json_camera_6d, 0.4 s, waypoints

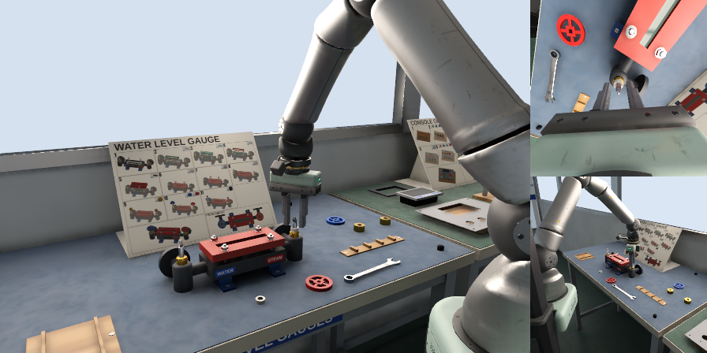R 70 105 898, 0 97 24, -91 -10 40, 28. Camera 1262, 0 -97 -24
{"arm": {"position": [0.070, 0.105, 0.898], "rotation": [-0.414, 0.216, -0.884, -0.910, -0.097, 0.402], "gripper": 0.028}}

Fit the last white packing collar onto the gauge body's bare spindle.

{"arm": {"position": [0.059, 0.081, 0.867], "rotation": [-0.231, 0.231, -0.945, -0.973, -0.051, 0.225], "gripper": 0.028}}
